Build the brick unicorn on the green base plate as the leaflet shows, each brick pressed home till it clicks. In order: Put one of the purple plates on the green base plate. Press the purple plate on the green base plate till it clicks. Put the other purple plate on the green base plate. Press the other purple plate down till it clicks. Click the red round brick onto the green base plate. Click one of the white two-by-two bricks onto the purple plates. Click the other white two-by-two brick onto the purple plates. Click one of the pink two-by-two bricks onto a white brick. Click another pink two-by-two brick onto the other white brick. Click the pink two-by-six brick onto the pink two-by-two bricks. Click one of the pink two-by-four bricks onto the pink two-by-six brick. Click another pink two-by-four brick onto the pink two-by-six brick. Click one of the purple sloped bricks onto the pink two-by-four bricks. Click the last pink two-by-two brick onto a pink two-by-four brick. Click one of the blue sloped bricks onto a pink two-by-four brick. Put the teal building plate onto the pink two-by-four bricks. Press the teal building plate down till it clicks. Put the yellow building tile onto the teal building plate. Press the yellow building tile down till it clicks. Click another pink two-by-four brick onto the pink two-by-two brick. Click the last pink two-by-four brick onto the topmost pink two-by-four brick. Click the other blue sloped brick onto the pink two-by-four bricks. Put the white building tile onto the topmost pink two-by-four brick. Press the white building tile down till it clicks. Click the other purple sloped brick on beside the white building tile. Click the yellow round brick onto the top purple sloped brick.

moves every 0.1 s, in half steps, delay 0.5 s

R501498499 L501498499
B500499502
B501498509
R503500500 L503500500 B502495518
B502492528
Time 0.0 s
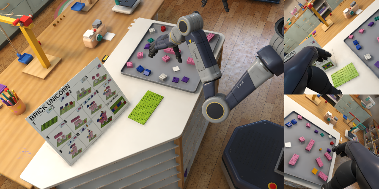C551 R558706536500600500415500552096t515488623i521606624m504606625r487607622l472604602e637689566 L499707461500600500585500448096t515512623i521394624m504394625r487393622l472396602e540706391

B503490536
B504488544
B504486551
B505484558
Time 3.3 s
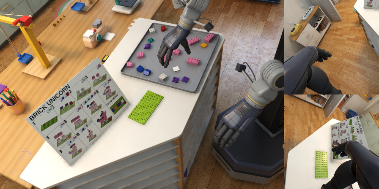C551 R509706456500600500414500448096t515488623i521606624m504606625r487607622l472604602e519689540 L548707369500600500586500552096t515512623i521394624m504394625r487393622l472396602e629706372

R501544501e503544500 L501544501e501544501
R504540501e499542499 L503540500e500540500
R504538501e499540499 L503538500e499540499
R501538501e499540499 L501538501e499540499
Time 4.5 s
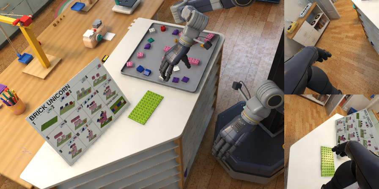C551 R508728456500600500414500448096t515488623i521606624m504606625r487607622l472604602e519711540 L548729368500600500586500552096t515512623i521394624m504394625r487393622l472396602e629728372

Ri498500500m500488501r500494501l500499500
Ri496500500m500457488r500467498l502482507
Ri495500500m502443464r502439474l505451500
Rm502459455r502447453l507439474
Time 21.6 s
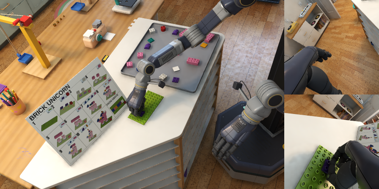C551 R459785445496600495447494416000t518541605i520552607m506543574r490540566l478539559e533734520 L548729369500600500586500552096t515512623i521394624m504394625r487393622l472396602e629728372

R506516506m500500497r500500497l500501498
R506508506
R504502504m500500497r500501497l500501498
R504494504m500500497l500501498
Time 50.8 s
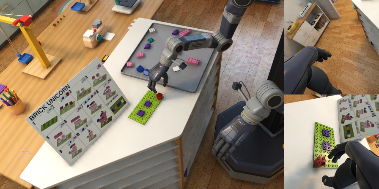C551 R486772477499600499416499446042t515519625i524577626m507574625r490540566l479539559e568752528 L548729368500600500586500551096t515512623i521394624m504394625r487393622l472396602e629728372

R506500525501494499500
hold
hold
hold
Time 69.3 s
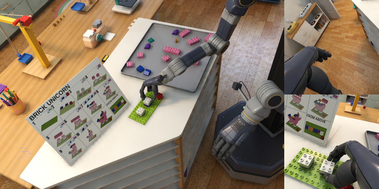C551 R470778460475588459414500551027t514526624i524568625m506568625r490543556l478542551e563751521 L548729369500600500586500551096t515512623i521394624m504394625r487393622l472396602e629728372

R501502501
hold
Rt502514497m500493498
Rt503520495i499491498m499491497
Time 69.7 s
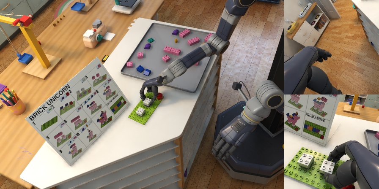C551 R470779460475588459415500552027t514526624i523568625m506568625r490543556l478542551e562751521 L548729368500600500586500551096t515512623i521394624m504394625r487393622l472396602e629728372

R501506501t504528490i498487496m499486495
R501510501t504529489i498486496
R501512501t504530489i498485496m499484494
R501516501t503529489i499484496
R501520501
R501522501
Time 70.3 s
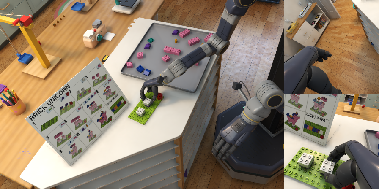C551 R470779460475588459415500552026t515527624i524568625m506568625r490543556l478542551e562751521 L548729369500600500586500551096t515512623i521394624m504394625r487393622l472396602e629728372

R501524501
R501526501
R501526501
hold
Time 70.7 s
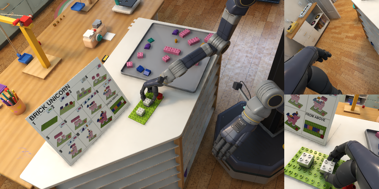C551 R470780460474587459415499552025t515527624i524568625m506568625r490543556l478542551e563751521 L548729369500600500586500552096t515512623i521394624m504394625r487393622l472396602e629728372

hold
R501512501t502523493i498489497m500489496
R501502501t501508498i499496499m500496499e487498504
R503500500t500499500i500501500m500501500e489498503
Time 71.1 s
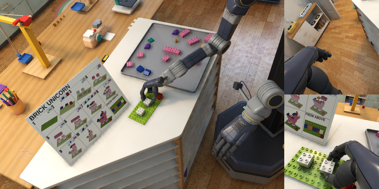C551 R470780460473587458415499552025t516526624i524567625m506567624r490543556l478542551e563751521 L548729369500600500586500552096t515512623i521394624m504394625r487393622l472396602e629728372

R503500500t500498500i500502500m499502500
Rt500498500i500503500m500503500
Rt500497500i500504500m500504500
hold
Rt500497500r500499502l500499501
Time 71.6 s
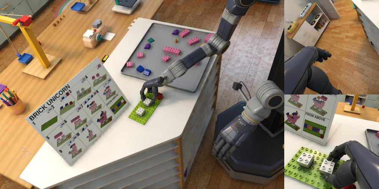C551 R470780460474587459415499552026t515526624i524567625m506567625r490543556l478542551e562751521 L548729368500600500586500552096t515512623i521394624m504394625r487393622l472396602e629728372

Rr500497503l501497503
R500496503t500497500i500503500m500503500r500498506l501498505
R501476501r500499504
R503458506501500499500l500500502
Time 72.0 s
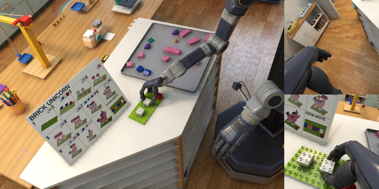C551 R470780460475588459415500552033t515523624i524571625m506571625r490543556l478542551e562751521 L548729368500600500586500551096t515512623i521394624m504394625r487393622l472396602e629728372

R512458531504504496500r500500502l500500502
R521468559510508493500
R528480583514510491500r500500502l500500502
R532490596515512490500r500500502l500500502
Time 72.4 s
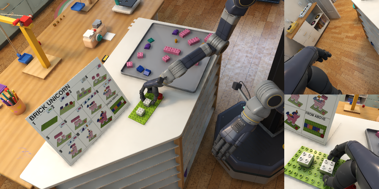C551 R470780460475588459415500552039t515520624i524574625m506573625r490540559l479539554e562751521 L548729368500600500586500552096t515512623i521394624m504394625r487393622l472396602e629728372

R534496600515514490500r500500502
R534498600515514487500r500500502
R532500599515514487500l501500501
R532500599515512487500
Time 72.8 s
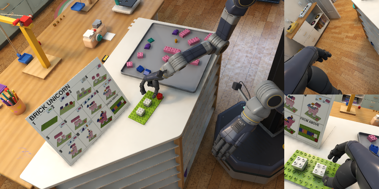C551 R472772467476590463416500555042t515518624i524576625m506575625r490540563l479539557e563752522 L548729368500600500586500551096t515512623i521394624m504394625r487393622l472396602e629728372

R533500601515512487500
R533500601515514487500
R532502599514514486500
R532502596514512486500
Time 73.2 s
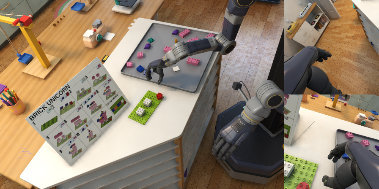C551 R480771489481595476422500563042t515518624i524576625m506575625r490540565l478539559e572754524 L548729369500600500586500551096t515512623i521394624m504394625r487393622l472396602e629728372

R530502587513510487500
R525500575510510490500
R519498561508508491500
R513500544506506494500
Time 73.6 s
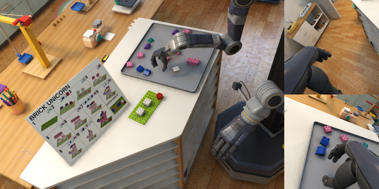C551 R487771511488599488429500570042t515518624i524576625m506575625r490540566l479539560e579754523 L548729369500600500586500551096t515512623i521394624m504394625r487393622l472396602e629728372

R509500523503504497500
hold
hold
R500500500
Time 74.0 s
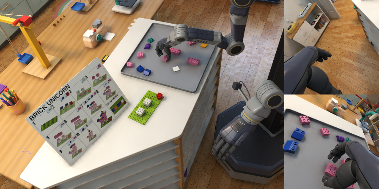C551 R493772530497600497435500576042t515518624i524576625m506575625r490540566l479539560e583755522 L548729369500600500586500551096t515512623i521394624m504394625r487393622l472396602e629728372

R500504500
R500520500
R500538500t500503500i500496500m500497500
R501546501i499498500m500499500
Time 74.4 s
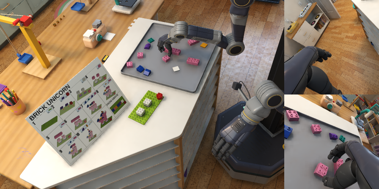C551 R495772536500600500437500578042t515518624i524576625m506575625r490540566l479539560e583755522 L548729369500600500586500551096t515512623i521394624m504394625r487393622l472396602e629728372

R501544501t501510499i499495499m500496499r500500498l500501498
R501526501t500501500i500499500m500499500r499500500l499500500
Rt500507499i500495499m500496499r500500499l500500499
R503500500500498500500t499497501i500500501m500500501r500500501l500500501
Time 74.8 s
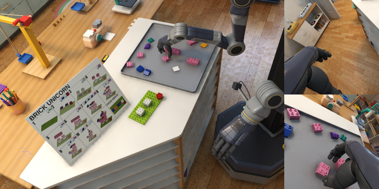C551 R495775536500600500437500578042t515518624i524575625m506575625r490540566l479539560e584755522 L548729369500600500586500551096t515512623i521394624m504394625r487393622l472396602e629728372

Rt500502500
Rt501509498i500497499m500497499r500500498l500500499
Rt502519495i499490497m500491497r500500497l501500497
Rt501519495i499489498m500490497r500500497
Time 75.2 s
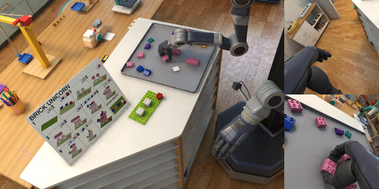C551 R495782536500600500437500578032t516524624i523571625m506572624r490540565l478539559e587755520 L548729369500600500586500551096t515512623i521394624m504394625r487393622l472396602e629728372

Ri499490498r500500497l501501497
Rr500500497
Rr500500497l500500498
Rr500501497l500500498
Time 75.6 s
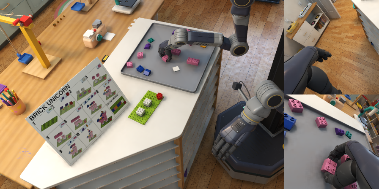C551 R495782536500600500437500577028t516527623i524570625m506571624r490540564l478539558e587755520 L548729369500600500586500551096t515512623i521394624m504394625r487393622l472396602e629728372

hold
R501496501r500501498l500501498
R501478501
R499456499
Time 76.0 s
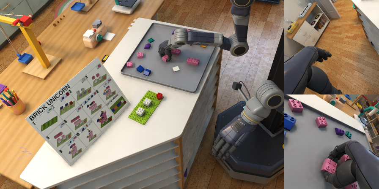C551 R495782536500600500437500577026t515528624i524569625m506570624r490540560l479540555e587755520 L548729369500600500586500551096t515512623i521394624m504394625r487393622l472396602e629728372

R491446480500498500500t502518495r499501499l500501499
R484448456500494500500
R474468430500492500500e448496522
R468488410500490500500r500501499e441492521
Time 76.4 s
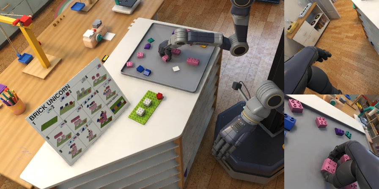C551 R495781536500600500437500577026t515528624i524569625m506570624r490541558l479541552e587755520 L548729369500600500586500551096t515512623i521394624m504394625r487393622l472396602e629728372

R465496404500490500500
R465498401500492500500
R465498401500492500500
R465500401499490501500
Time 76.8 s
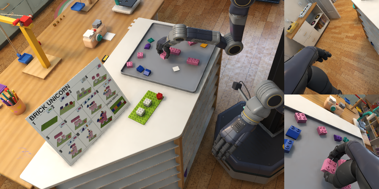C551 R493772531500600500435500576026t515528624i524569625m506570624r490542557l478542551e581755523 L548729369500600500586500551096t515512623i521394624m504394625r487393622l472396602e629728372

R465500401497490500500
R465498401497490500500
R463496403499492501500
R463498403500492500500
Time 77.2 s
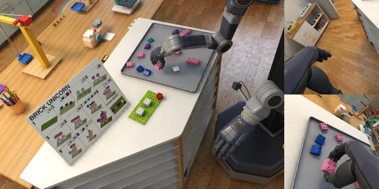C551 R484770508500600501430499571026t515528624i524569625m506570624r490543556l478542551e567752525 L548729369500600500586500551096t515512623i521394624m504394625r487393622l472396602e629728372

R465498401500490500500
R465496401499490501500
R465494404499492501500
R466494406497492500500e457446438
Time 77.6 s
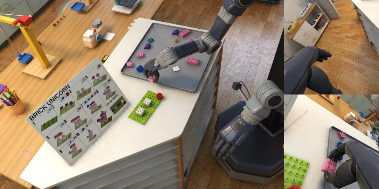C551 R476770486500600500425500566026t515528624i524569625m506570624r490543556l478542551e552747520 L548729369500600500586500551096t515512623i521394624m504394625r487393622l472396602e629728372

R471496416497492500500
R475500431499492501500
R485512458
R494522483
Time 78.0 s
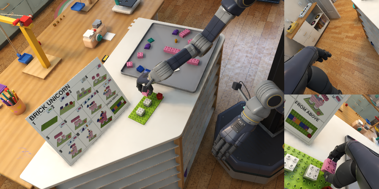C551 R468770464500600501421500561026t515528624i524569625m506570624r490543556l478542551e540739508 L548729368500600500586500551096t515512623i521394624m504394625r487393622l472396602e629728372

R499518499
hold
hold
hold
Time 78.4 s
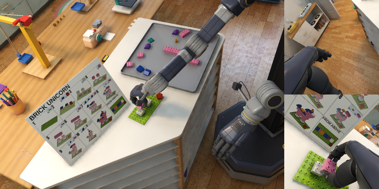C551 R462770446500600500417500556026t515528624i524569625m506570624r490543556l478542551e532728495 L548729368500600500586500552096t515512623i521394624m504394625r487393622l472396602e629728372

hold
hold
hold
hold
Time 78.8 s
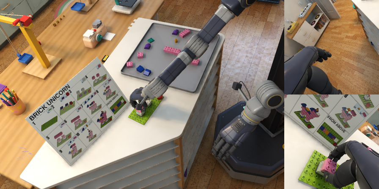C551 R461773445500600500417500556026t515528624i524569625m506570624r490543556l478542551e532727493 L548729369500600500586500551096t515512623i521394624m504394625r487393622l472396602e629728372

hold
R501498501
R500500500
R500502500
R501504501
R503504503
R503506503
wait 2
R501504501t503522492i499489497m499490497
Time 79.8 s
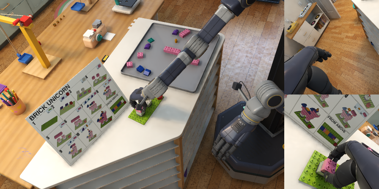C551 R461774445500600500417500556026t515528624i524569625m506570624r490543556l478542551e532727493 L548729368500600500586500551096t515512623i521394624m504394625r487393622l472396602e629728372

R501510501t503526490i498486496m499488496
R500514503t503527490m500487496
R501516504m500487496
R501520504t504527490
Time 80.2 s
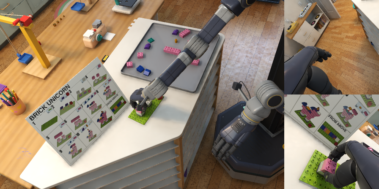C551 R461775445500600500417500556026t515528624i524569625m506570625r490543556l478542551e533727493 L548729368500600500586500551096t515512623i521394624m504394625r487393622l472396602e629728372

R501522504
hold
hold
hold
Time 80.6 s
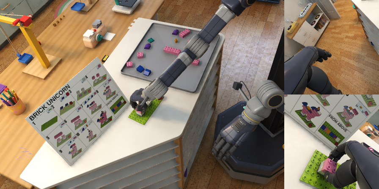C551 R461775445499600500417499556026t515529623i523569625m506570624r490543556l478542551e533727492 L548729368500600500586500552096t515512623i521394624m504394625r487393622l472396602e629728372

R501510504t502514496i500493498m500494498
R501500504t501500500i500500501m500499500
R501498504t500499500i500501500m500501500
Rt500498500i499503500m500503500
Rt500498500i500503500m500503500
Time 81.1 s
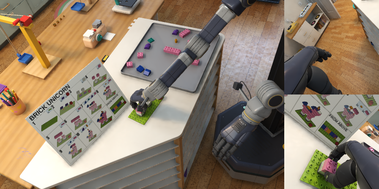C551 R461776445499600500417499556025t515529623i523569625m506570624r490543556l478542551e533727492 L548729368500600500586500552096t515512623i521394624m504394625r487393622l472396602e629728372

hold
R501498501t500498500i500500499m500499500r500500501
R501494501t500494500i500502500m500502500r500498503l500500503
R501476501i500503500r500498506l501498505
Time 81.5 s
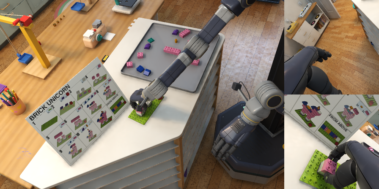C551 R461776445500600500417500556030t515526624i523570625m506571625r490543556l478542551e533727492 L547729368500600500586500551096t515512623i521394624m504394625r487393622l472396602e629728372

R502458507m500503501r500499504l500499503
R500458531500494500500t500498501l501498504
R499470564500488500500i501501500r500500502
R498490591499486499500l501499503
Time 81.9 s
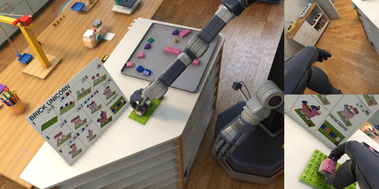C551 R461776445500600500417500556033t515524624i523572625m506573625r490542557l478542551e533727493 L548729368500600500586500551096t515512623i521394624m504394625r487393622l472396602e629728372

R497502603499484499500r500500502l500500502e521542585
R497506606500482500500r500500502
R499506608500482500500r500500502
R499504608500484500500r500500502
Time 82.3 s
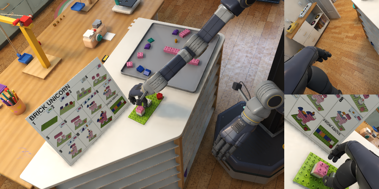C551 R461768449500600500416500554042t515518624i523575625m506576625r490541561l479539557e532728495 L548729368500600500586500551096t515512623i521394624m504394625r487393622l472396602e629728372

R497502606501484501500
R497500606501484501500
R499500608500484500500
R497500609500482500500e533514543
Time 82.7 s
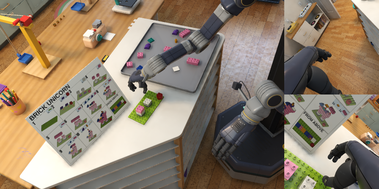C551 R460768471500600499410500543043t515518625i524576625m506576626r490541564l478539559e537737513 L548729369500600500586500551096t515512623i521394624m504394625r487393622l472396602e629728372

R497500609500482500500e530508541
R497500606500482500500e526506534
R497502606500484500500e522504529
R497504606501484501500
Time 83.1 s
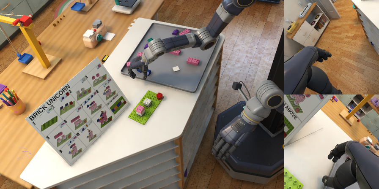C551 R459769495500600500405500531043t515518625i524576625m506576626r490541566l478539559e547744525 L548729369500600500586500551096t515512623i521394624m504394625r487393622l472396602e629728372

R500504603500484500500
R500506592500484500500
R498506579501486501500
R499506561500490500500
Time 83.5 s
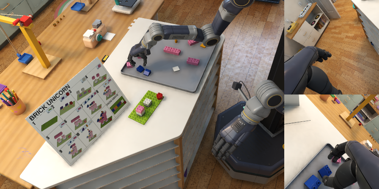C551 R459769515500600499402500520043t515518625i524576625m506576626r490541566l478539559e554747534 L548729369500600500586500551096t515512623i521394624m504394625r487393622l472396602e629728372

R501504545500494500500
R502500524
hold
hold
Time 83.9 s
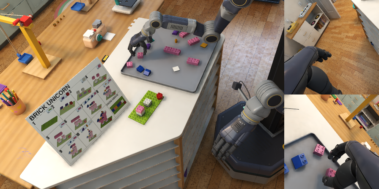C551 R458771539500600500400500506043t515518625i524576625m506576626r490541566l478539559e557746540 L548729369500600500586500551096t515512623i521394624m504394625r487393622l472396602e629728372

hold
hold
R501500499
R503500497
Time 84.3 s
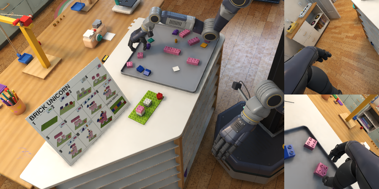C551 R457771548500600500400500502043t515518625i524576625m506576626r490541566l478539559e557745543 L548729369500600500586500551096t515512623i521394624m504394625r487393622l472396602e629728372

hold
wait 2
R501520501
R500540500t500504500i500496500m500496500
R500546500t501505499i500499500m500498499
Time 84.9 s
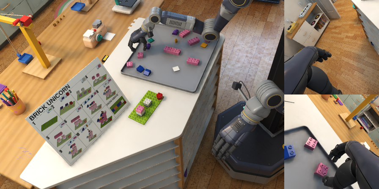C551 R458772547500600500400500502043t515518625i524576625m506576626r490541566l478539559e557745543 L548729369500600500586500551096t515512623i521394624m504394625r487393622l472396602e629728372

R503542500t501511498i499495500m500495499r500500498l500500498
R503526500t500502500i500499500m500499500r500499500l501500500
Rt500506499i499496499m500496499r500500499l501500499
Rt500496501i500500501m500500501r500500501l500500501
Rt500497501i500497501m500497501
